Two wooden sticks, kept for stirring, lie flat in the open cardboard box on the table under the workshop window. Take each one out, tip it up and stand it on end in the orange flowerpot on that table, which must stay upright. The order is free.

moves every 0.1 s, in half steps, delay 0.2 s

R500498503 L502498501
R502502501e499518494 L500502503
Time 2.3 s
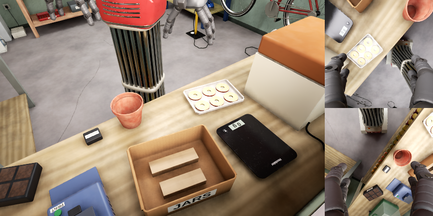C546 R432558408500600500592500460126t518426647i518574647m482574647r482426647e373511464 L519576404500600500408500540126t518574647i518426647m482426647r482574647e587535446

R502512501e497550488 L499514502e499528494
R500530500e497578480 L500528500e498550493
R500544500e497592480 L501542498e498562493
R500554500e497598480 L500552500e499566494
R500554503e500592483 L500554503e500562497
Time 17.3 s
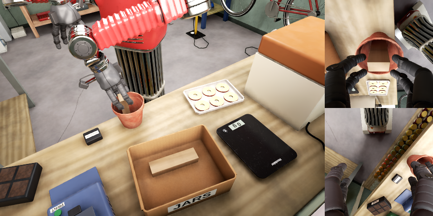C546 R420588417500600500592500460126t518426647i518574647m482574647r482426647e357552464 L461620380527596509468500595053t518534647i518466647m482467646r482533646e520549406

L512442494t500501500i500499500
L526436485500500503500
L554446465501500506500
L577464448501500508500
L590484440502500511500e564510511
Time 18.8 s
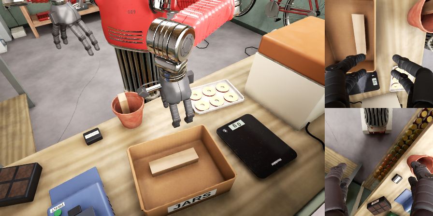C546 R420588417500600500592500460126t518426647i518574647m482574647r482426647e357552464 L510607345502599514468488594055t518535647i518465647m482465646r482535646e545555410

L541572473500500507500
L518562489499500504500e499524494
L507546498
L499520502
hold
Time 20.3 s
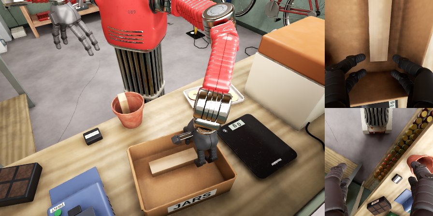C546 R420588417500600500592500460126t518426647i518574647m482574647r482426647e357552464 L522641337495599515468484594055t518535647i518465647m482465646r482535646e544570407

L499514502
hold
hold
hold
Lt500496500i500504500m500503500r500497500
Lt500493500i500507500m500507500r500493500
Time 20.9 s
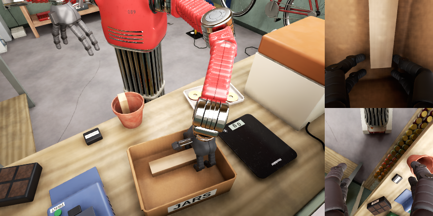C546 R420588417500600500592500460126t518426647i518574647m482574647r482426647e357552464 L522646337495599515469484594055t518535647i518465647m482465646r482535646e543573407

Lt500490500i500510500m500510500r500490500
Lt500489500i500511500m500511500r500489500
Lt500497499i500504499m500503499r500497499
Lt500496499i500507498m500504499r500496499
L499488502
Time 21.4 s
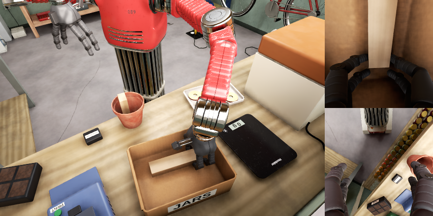C546 R420588417500600500592500460126t518426647i518574647m482574647r482426647e357552464 L522646337495599515469485594039t518527647i518472647m482475646r482525646e543573407

L497468500t500493498i500510498m500505499r500495499
L493446500i500509498
L490432500
L486426499
L483424500
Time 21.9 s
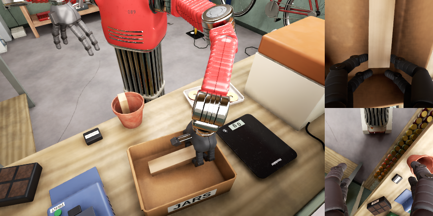C546 R420588417500600500592500460126t518426647i518574647m482574647r482426647e357552464 L521639336495599515468485594039t518527647i518472647m482479645r482521645e543571407

L482424501
L483424502
L482420501
L477412500e473458499
L472402501500500497500
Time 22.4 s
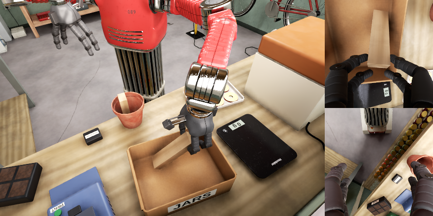C546 R420588417500600500592500460126t518426647i518574647m482574647r482426647e357552464 L517621336495599515468485594039t518527646i518472647m482480645r482520645e541563407

L470394503498500493500
L465386506496500492500
L462390511496500492500
L453394525497500490500
L445410543497500490500
